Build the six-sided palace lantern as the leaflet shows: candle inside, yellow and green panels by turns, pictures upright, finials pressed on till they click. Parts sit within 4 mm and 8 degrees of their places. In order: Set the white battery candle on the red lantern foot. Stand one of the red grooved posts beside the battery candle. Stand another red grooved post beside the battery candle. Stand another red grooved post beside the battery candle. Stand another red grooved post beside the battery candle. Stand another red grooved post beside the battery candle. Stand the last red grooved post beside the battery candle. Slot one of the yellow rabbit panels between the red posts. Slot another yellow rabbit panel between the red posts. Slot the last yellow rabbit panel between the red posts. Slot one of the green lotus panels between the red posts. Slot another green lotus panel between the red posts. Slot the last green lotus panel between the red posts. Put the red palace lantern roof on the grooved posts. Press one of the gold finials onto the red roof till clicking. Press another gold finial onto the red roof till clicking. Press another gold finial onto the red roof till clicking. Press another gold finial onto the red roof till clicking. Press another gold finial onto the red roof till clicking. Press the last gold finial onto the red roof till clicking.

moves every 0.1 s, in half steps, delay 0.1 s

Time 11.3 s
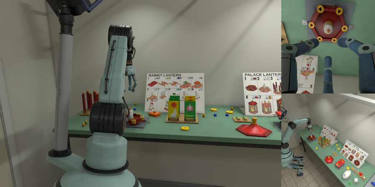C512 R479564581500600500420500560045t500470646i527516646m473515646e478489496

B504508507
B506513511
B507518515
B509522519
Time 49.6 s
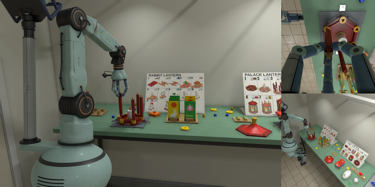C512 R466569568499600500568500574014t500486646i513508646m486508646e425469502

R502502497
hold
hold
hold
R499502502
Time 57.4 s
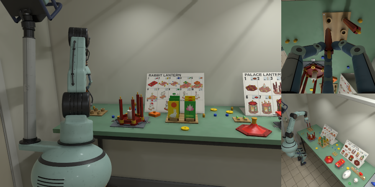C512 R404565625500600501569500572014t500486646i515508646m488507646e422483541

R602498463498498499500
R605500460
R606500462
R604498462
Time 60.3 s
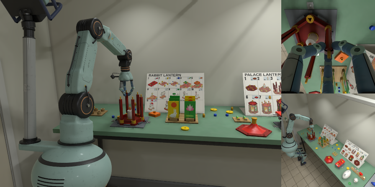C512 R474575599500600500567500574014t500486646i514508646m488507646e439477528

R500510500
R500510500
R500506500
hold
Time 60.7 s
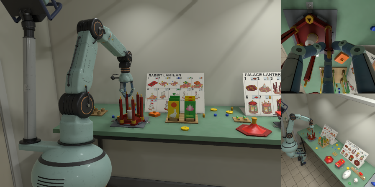C512 R474577599500600500567500574014t500486646i514508646m488507646e439477529

hold
R500500500t500506497i491495495m508495496
Rt500502499i497498499m503498499
Rt500499500i501501500m499501500
Rt500497500i503502500m498502500
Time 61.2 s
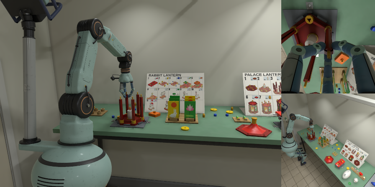C512 R474577599500600500567500574016t500484646i515509646m487507647e439477529

Rt500495500i504502500m496503500
R500500500t500486500i513507500m486508500
R500490500i509505500m488507500
R500476500
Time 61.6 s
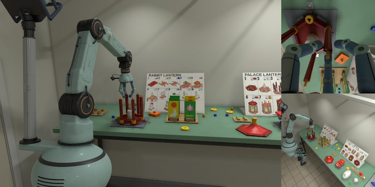C512 R474576599500600500567500574039t500472646i525514646m477513647e439477528

R496452502500494500500
R487436507499486502500
R467444520499480502500
R448464533500476500500
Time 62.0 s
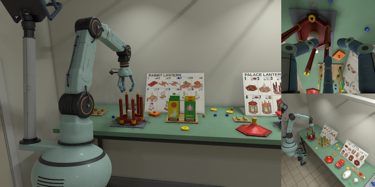C512 R472566600500600500562500578045t500470646i526515646m474515647e438476526

R434484542500470500500
R422498548500466500500
R422506548500464500500
R425506543499464502500
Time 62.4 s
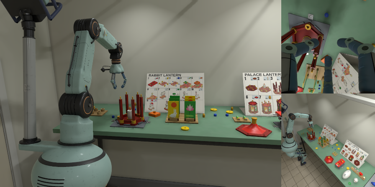C512 R457563610501600500542500591045t500470646i526515646m474515647e435477529

R429506541500464503500
R431506542502464501500
R432506541502466501500
R432506541502466501500
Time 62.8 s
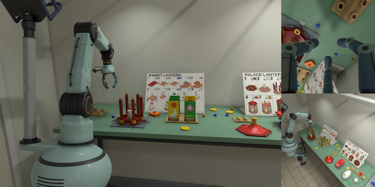C512 R441564619501600500516500599045t500470646i526515646m474515647e432480535

R432506541502464501500
R430506544500464500500
R430506544500464500500
R427508544500464503500
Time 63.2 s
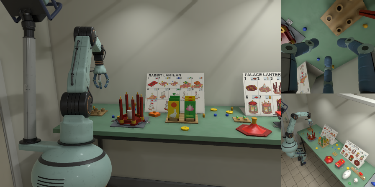C512 R426566629501600500489500599045t500470646i526515646m474515647e428484543

R422508548500466503500
R416508551502466501500
R422508548502470501500
R432510541500478500500
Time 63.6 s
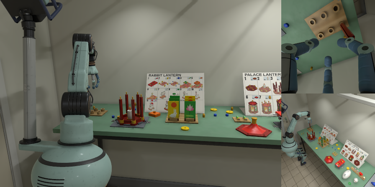C512 R409567640500600500463500593045t500470646i526515646m474515647e422492553

R447508532500486500500
R461506523502492501500
R479504514502496501500
R491502505
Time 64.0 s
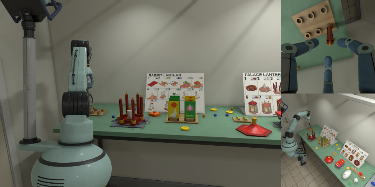C512 R398569646500600500454500589045t500470646i526515646m474515647e416501561

hold
hold
hold
hold
R502508501500502500500t500504500i496498500m504497500
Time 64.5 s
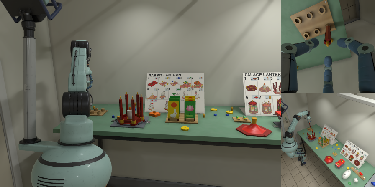C512 R397569646500600500454500589045t500470646i526515646m474515647e415502562

R503518500
R503528500500502500500t500504500m504497500
R502532501500504500500t500504500i496498500m504498500
R500532500500502500500t500504500i496498500m504498500
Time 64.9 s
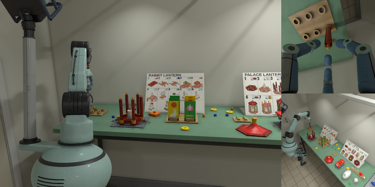C512 R398573646500600500456500590036t500474646i522513646m478513647e415502562

R500532500t500504500i496498500m505498500
R500522500t500504500i496498500m505498500
R500512500t500504500i496498500m504497500
R500506500t500504500i496498500m504497500
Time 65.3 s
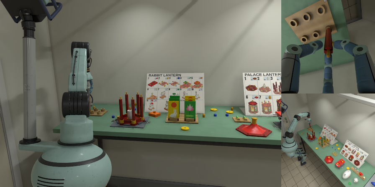C512 R398579646500600500456500590024t500480646i517510646m483510647e415503563

R500502500t500504500i496497500m504497500
Rt500504500i496497500m505498500
Rt500504500i496497500m505497500
Rt500501499i497499498m503498498
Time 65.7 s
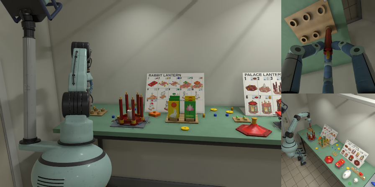C512 R398579646500600500456500590017t500483647i514508647m487508647e415503563

R500498500t500505497i493496495m508496495
R500490500t500508495i488493493m512493492
R500476500t500509496
R502452497
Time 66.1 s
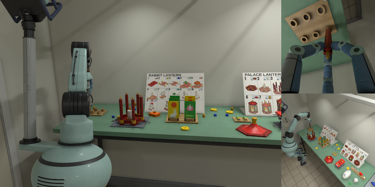C512 R398578646500600500456500590014t500484646i513507646m488507646e415503563

R509436492
R523444477500502500500
R540460462
R558478446500504500500
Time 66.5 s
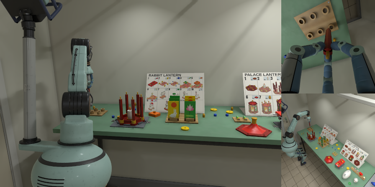C512 R401566643500600500457500590014t500484646i513507646m488507646e417498559

R570492433
R574498428500504500500
R577498428498506499500
R576498430498506499500
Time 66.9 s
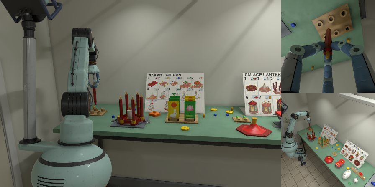C512 R419564627500600501460499592014t500484646i513507646m488507646e425483542

R573498430498506499500
R574500428497506500500
R576500430497506500500
R576498430498506499500
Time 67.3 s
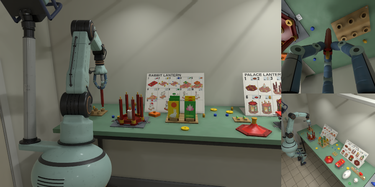C512 R433565613499600500464500593014t500484646i513507646m488507646e429478531

R573498430498506499500
R576500430498506499500
R574504431498504499500
R565512437498504499500
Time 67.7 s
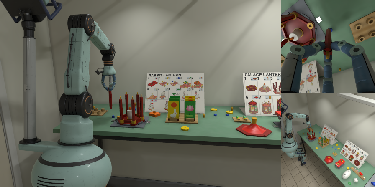C512 R451565595499600500468500595014t500484646i513507646m488507646e431472516

R556518448
R544520461498502499500
R528520474
R514512486
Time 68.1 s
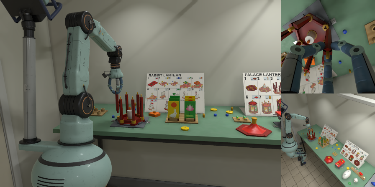C512 R461569586499600500469500595014t500484646i513507646m488507646e431471513

R507506495
hold
hold
hold
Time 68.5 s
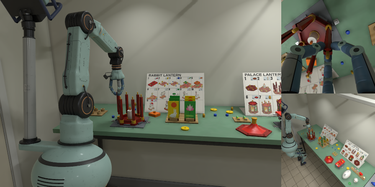C512 R461570585500600500469500595014t500484646i513507646m488507646e431471513

R500502500
R501506498
R501508498
R501508498
R500510500
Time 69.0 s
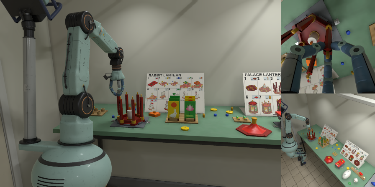C512 R462571585500600500470500595014t500484646i513507646m488507646e431471513

R500510500
R498510499
R498510499
R500508500
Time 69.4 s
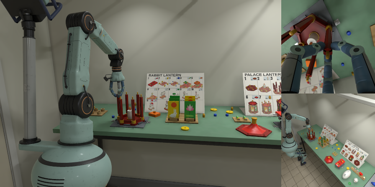C512 R462573585500600500470500595014t500484646i513507646m488507646e431471514

R502508501
R500510500
R500510500
R500510500
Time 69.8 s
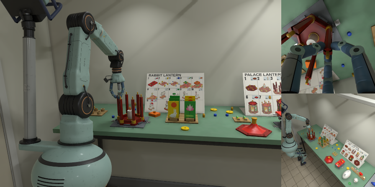C512 R462575585500600500470500595014t500484646i513507646m488507646e432472515

R500510500
R500506500
hold
hold
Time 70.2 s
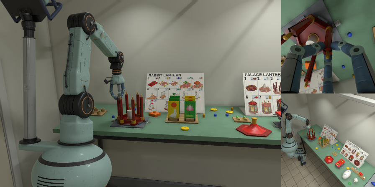C512 R462577585500600500470500595014t500484646i513507646m488507646e432472516

Rt500505498i494497497m505496497
Rt500501500i499500500m501500500
Rt500498500i502501500m498501500
Rt500496500i504502500m497502500
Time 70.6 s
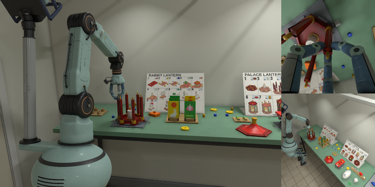C512 R462577585500600500470500595016t500483646i514508646m487507647e432472516

Rt500492500i507504500m492505500
Rt500493500
R500488500t500496500
R501472498
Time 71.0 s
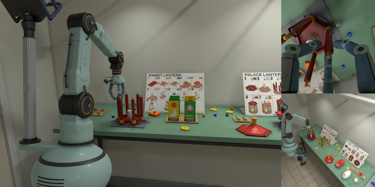C512 R462577585500600500469500595031t500476646i520512646m480511647e432472516

R508450499500504500500
R520434498500508500500
R545446495500512500500
R575466492500514500500
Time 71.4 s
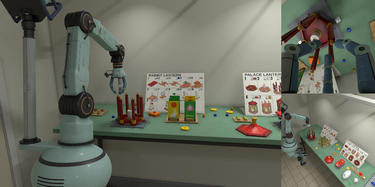C512 R465565584500600500473500596034t500475646i521512646m478512647e431471512

R594490490500518500500
R604502490500520500500
R608508488498522499500
R611510488498524499500
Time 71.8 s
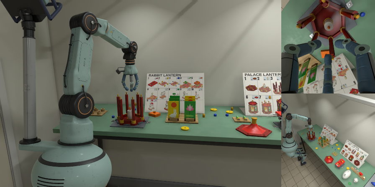C512 R485563582499600500487500599034t500475646i521512646m478512647e435472516

R610514490500524497500
R608520488500524497500
R605526489500524497500
R605530489501522498500
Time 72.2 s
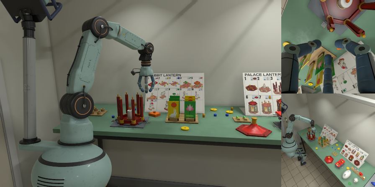C512 R509566579499600500505500600034t500475646i521512646m478512647e446477524

R605532489501522498500
R605530489500520497500
R600530489500518497500
R589528491500514497500
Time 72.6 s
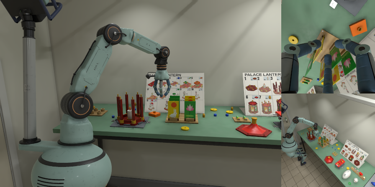C512 R535573576499600500522500597034t500475646i521512646m478512647e465488531

R572522493500508497500
R549514495501504498500
R527508498
R511504499500502500500
